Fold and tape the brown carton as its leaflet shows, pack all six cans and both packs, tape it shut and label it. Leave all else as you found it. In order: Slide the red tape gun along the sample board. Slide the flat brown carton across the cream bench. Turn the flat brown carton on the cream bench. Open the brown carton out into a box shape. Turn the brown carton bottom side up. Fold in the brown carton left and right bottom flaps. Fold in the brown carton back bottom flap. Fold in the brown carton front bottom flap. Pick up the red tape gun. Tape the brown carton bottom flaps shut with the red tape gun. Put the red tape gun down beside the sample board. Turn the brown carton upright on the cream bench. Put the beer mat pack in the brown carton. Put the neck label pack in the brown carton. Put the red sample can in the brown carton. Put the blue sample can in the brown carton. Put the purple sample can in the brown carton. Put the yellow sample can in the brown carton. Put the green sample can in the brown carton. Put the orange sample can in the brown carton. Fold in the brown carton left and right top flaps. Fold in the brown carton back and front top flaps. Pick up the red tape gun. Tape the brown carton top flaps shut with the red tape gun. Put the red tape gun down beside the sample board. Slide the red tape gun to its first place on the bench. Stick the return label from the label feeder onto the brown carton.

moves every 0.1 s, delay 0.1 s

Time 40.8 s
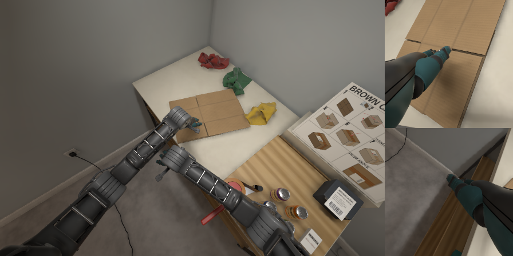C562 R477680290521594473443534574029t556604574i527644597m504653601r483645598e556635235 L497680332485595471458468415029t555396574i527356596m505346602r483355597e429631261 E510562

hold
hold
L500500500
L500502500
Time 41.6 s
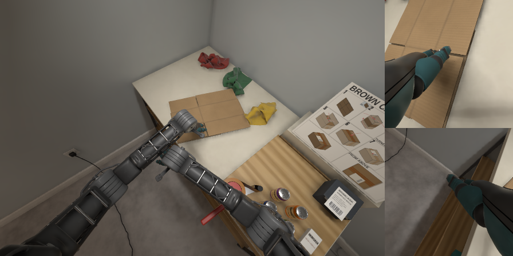C562 R477680290521594473443534574029t556604574i527644597m504653601r483645598e556635235 L498684330484594470456466417029t555396574i527356596m505346602r483355597e430631261 E510562

L500518500
L500514500m500504503
L499511499m500504504
hold
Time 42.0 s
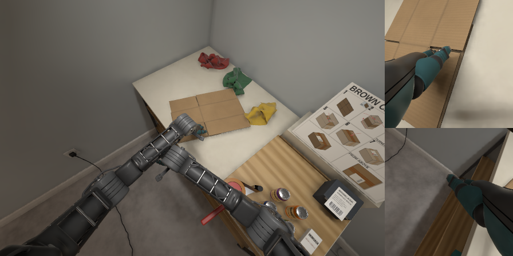C562 R477681290521594473443534574029t556604574i527644597m504653601r483645598e556635235 L499689331486595473456469416030t555396574i527356596m505345601r483355597e431632260 E510562

R500500499 Lm500501501
L498508496m500505504
R502500499 Lm500501500
R516502501501501500500 Lm500505504
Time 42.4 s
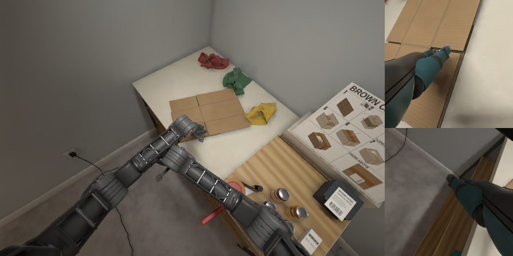C562 R477680290520594473443534574029t556604574i527644597m504653601r483645598e556635235 L499689331486596475456471415029t555396574i527356596m504346602r483355597e430632259 E510562

R533505502501503500500 Lm500501499
R551508505502506501500 Lm499505503
R559509507502507501500 Lm499502499
R563509511503508501500 Lm500502499
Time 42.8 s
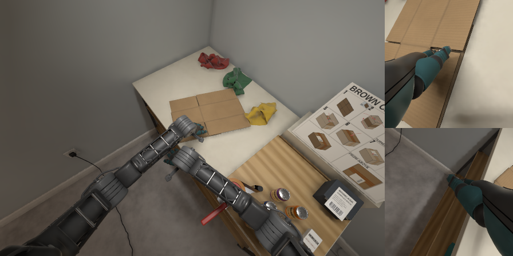C562 R495683292518595474447531579029t556604574i527644597m504653601r483645598e570637229 L499690331486596474456471415030t555396574i527356596m504345598r483355597e430632259 E510562

R562508515503509501500 Lm500503503
R561506522504510501500
R558504528504511501500 Lm500504507
R555502535504511501500 Lm500505507
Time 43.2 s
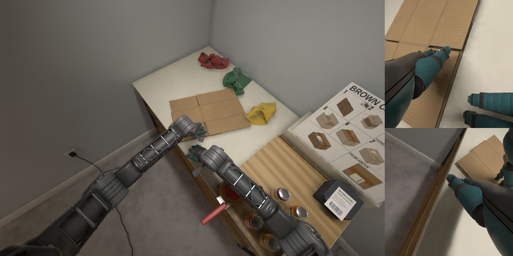C562 R516685299513596477456527586029t556604574i527644597m504653601r483645598e584635224 L499690331486595473456470416031t555396574i527356596m504344596r483355597e430632259 E510562

R551501539504512501500 Lm500505508
R546499545505512501500
R543499548505512501500e504489517 Lm501506508
R539499552505512501500
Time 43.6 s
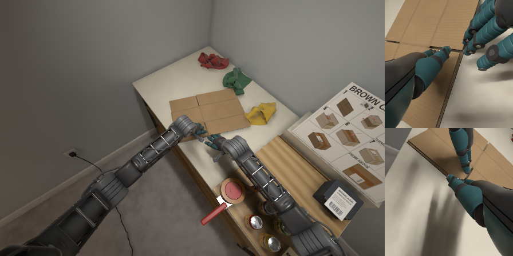C562 R536686316508598481471521593029t556604574i527644597m504653601r483645598e588632228 L499690331486595474456470415030t555396574i527356596m504344598r483355597e430632259 E510562

R537498554505512501500 Lm501507508
R533498555505512501500 Lm500507508
R530499555505512501500 Lm500507509
R527504551506513501500 Lm500506507
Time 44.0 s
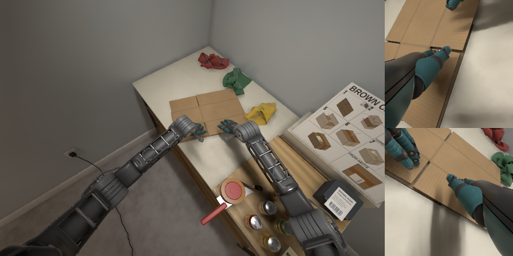C562 R552685342503599487489514598029t556604574i527644597m504653601r483645598e584626239 L499690331486596474456471415030t555396574i527356596m504345599r483355597e430632259 E510562

R522509544506512501500 Lm500506507
R515517530504509501500 Lm500507508
R508522518503506500500 L498506497
R503524507 L499505498
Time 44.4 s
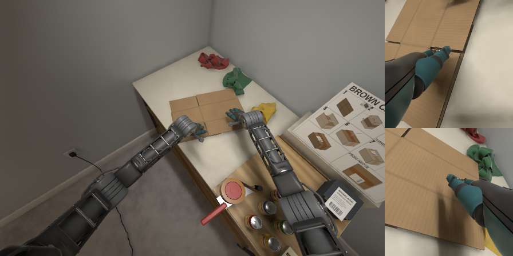C562 R559689355499600491502509600029t556604574i527644597m504653601r483645598e575621249 L499690331486596474456471415030t555396574i527356596m504345600r483355597e430632259 E510562

R500523501 L499504499m501507508
R500518499 L499504500m501507508
R499514499m500501500 L499503501
R500511497m500500501 L499504499m500506506
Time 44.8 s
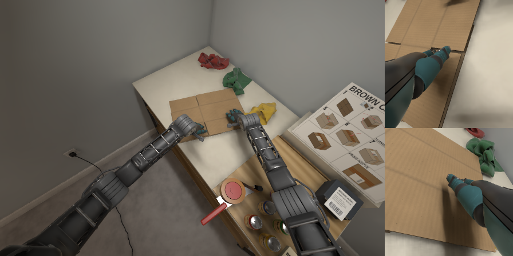C562 R559697358500600495503505600032t556604574i527644596m504657597r483646597e572621250 L499689332486595474456470415029t555396574i527356596m506347603r483355597e431632260 E510562

Ri500501499m500498503 Lm499507506
Rm500496506 Lm498505505
Rm500495507r499499501 Lm498505505
R499506495i500499501r499498502 L497505496
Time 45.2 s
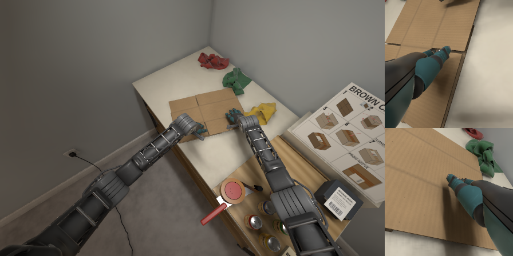C562 R559697358500600496503504600033t556604574i527645595m504658596r483646596e572621250 L500689332486595474456470415029t555396574i527356596m505348603r483355597e431632260 E510562

R497505489493500501500m500494508 L494505492m498505505
R494504481491500501500m500493508r500497503 L490505487m498504505
R491502473488499501500m501492509 L486505482
R489501467487498500500i500498501m501492510 L484505479496499502500
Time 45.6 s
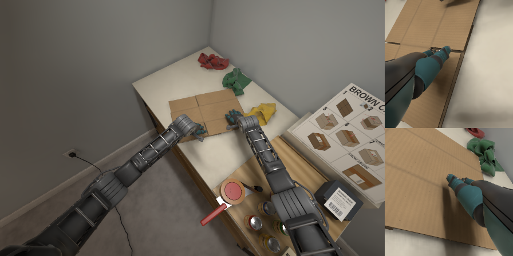C562 R558696353500600491503509600032t556604574i527645595m503658596r482645597e574623247 L497689329486595473456470416031t555396574i527356596m503344599r483355597e428633258 E510562

R490499465486498500500m502491511 L483505480m501508509
R490498464486498501500i500498502m502490511r501498502e511504491 L482505482496498502500m501510510
R490498464486498501500i500498502m503489512e511504491 L482505483m501510511
R490500463487498501500i500499501m503488513r500500501e509505491 L482505484496497501500m501510511
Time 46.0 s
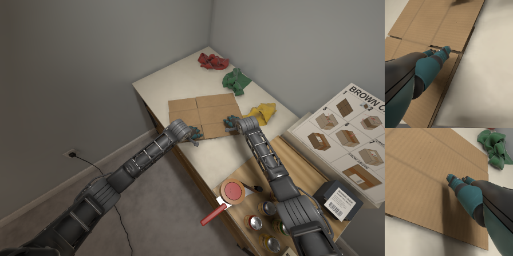C562 R555693343500598480501520598031t556604574i527643596m503657597r482643598e579626241 L492689324486595473457470415031t555396574i527356596m504344598r483355597e421635253 E510562

R490501462488498501500i500501500r500501499 L482505485
R490502461489498500500i500501500r500501499 L481505485496497502500m500511512
R489504462491497500500m503488513r500501499 L482506486m499511512
R489506461m503487514 L482506487496497502500m498512512
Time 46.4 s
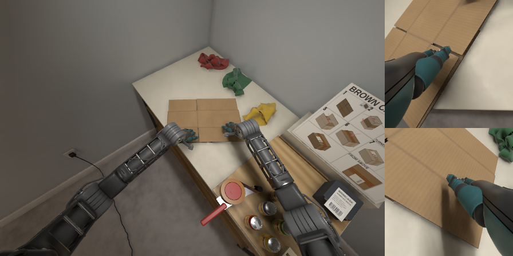C562 R551691330501596472499528596031t556604574i527644597m504657597r482644598e584629235 L486688320487595472460469414030t555396574i527356596m506344599r483355597e416636249 E510562

R488507461494497501500m503487514 L483506488496497502500m498512512
R488508460494497500500m503486515 L483505490496497502500m498513512
R487508461494497500500m502486515 L485506494496497502500m497512512
R487508462494497500500m502485515 L486506499496496502500m497512512
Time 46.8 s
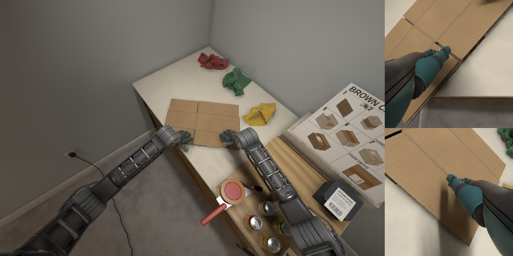C562 R548690318502596471496529596031t556604574i527643597m505656599r482645598e588633225 L481688318488595472462470413029t555396574i527356596m506347601r483355597e411636247 E510562

R488508465493497500500m502484516 L488506502
R490508470493497500500m502483516 L490506503496497502500
R493508479m502483516 L492506500m496512512
hold
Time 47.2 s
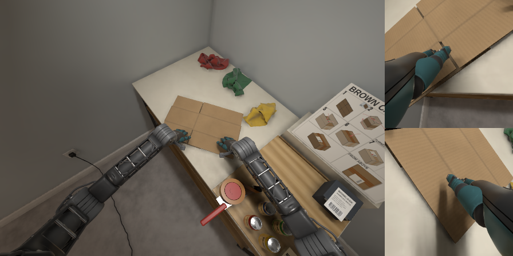C562 R544690308503596472493529596030t556604574i527643597m504654601r482645598e590634220 L478688321489595472465470411029t555396574i527356596m507347602r483355597e411636247 E510562

R498509490m503484516 L495507495m495512512
Lm494512511
Rm503483516
R498508490m503485515 L495506494
R498498491m502483515 L495498493m494511511
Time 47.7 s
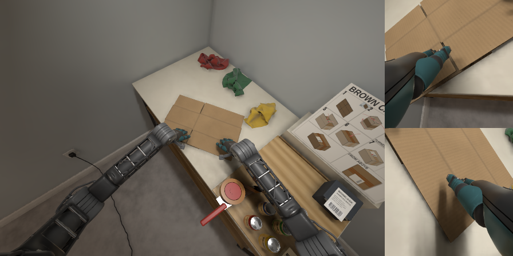C562 R544690308503596472493528596029t556604574i527643597m505654602r482645598e590634220 L478688321489596472465470411029t555396574i527356596m506348603r483355597e411636247 E510562

R498487492 L495489493m493511511
R498479496m501486512 L496483495
R500475500496499500500m500493505 L499480499m498507506
R500481503m499504496 L500485501m503495495
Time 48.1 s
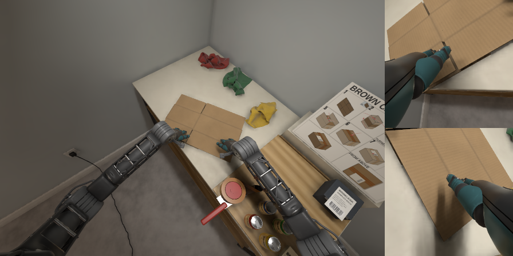C562 R543682307503594467492533594021t556604574i527643597m507638616r482645598e591633222 L477682320488594469466467412023t555396574i527356596m499359614r483355597e410635249 E510562

Rm498513489 Lm505491492
Rm498513489 Lm504491492
Rm499509491 Lm502493493
R501499501500501501500m500504495 L500499503500499499500
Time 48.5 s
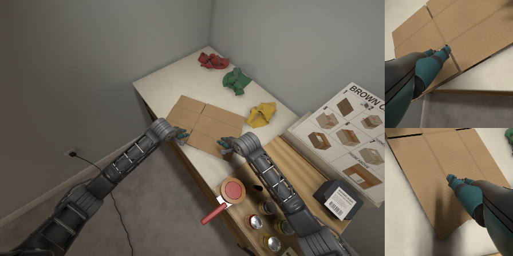C562 R543681307503594466492534594028t556604574i527643597m505650606r482645598e591632223 L477680320488594469466466412028t555396574i527356596m504350606r483355597e410635250 E510562

R504495505500506506500 L497496512498496495500
R508491508499512511500 L493493522496491491500
R512488512499519517500 L490490531495487486500
R513487513499523520500 L489489535494484483500
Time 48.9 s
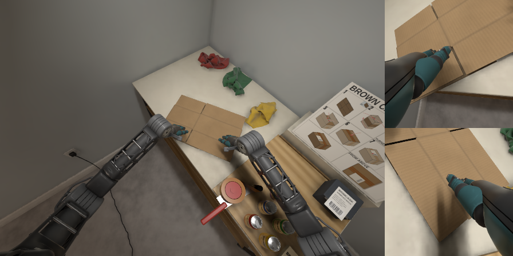C562 R545678310489593466499534594029t556604574i527643597m505653602r482645598e591633222 L475678325498594465471466411029t555396574i527356596m504347602r483355597e411634252 E510562

R513488511498524522500 L488490534493483482500
R511488511498524523500 L489491531493483481500
R511490510499525523500 L489493528494483481500
R511491509499525522500e497507485 L490493526494482481500
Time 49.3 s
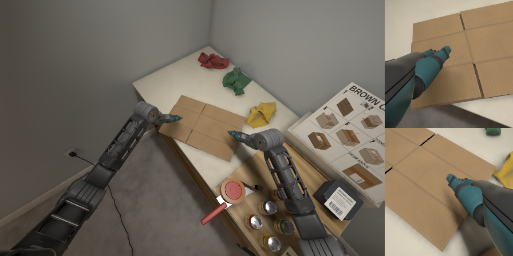C562 R549672316446581477521540589029t556604574i527643597m505653602r482645598e590636217 L472673340535584460484463408029t555396574i527356596m504347602r483355597e414633254 E510562

R510492507498525522500 L490494524493482482500
R510492508498525522500 L491494523493483482500
R509494507499525523500 L492495522493483481500
R508495506499525523500 L491496520493482481500
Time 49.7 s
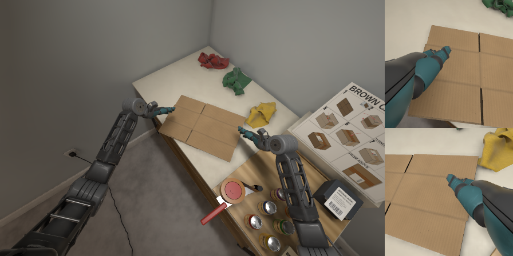C562 R552667320419559499536551578029t556604574i527643597m505653602r482645598e587639210 L469670350565567465496457410029t555396574i527356596m504347602r483355597e416632256 E510562

R507496506499524522500 L493497519493482482500
R507496506499524522500 L493498518494483482500
R506497505499525522500 L493499516494483482500
R505500503498524522500e480508481 L494501513493483482500
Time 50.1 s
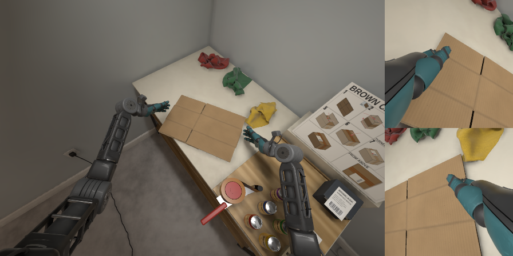C562 R555665323409531528542565563029t556604574i527643597m505653602r482645598e578644203 L467668358587544478505448414029t555396574i527356596m504347602r483355597e419633256 E510562

R503502501498521519500e489505482 L495503509494485484500
R503502501499517515500 L498503506496488488500
R501501501500510509500 L499502503497493493500
hold
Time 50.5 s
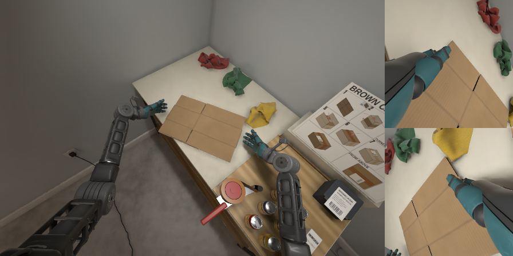C562 R556665324414512549540576552029t556604574i527643597m505653602r482645598e573645197 L466668361596527491509441419029t555396574i527356596m504347602r483355597e422635254 E510562

R500500501
hold
hold
hold
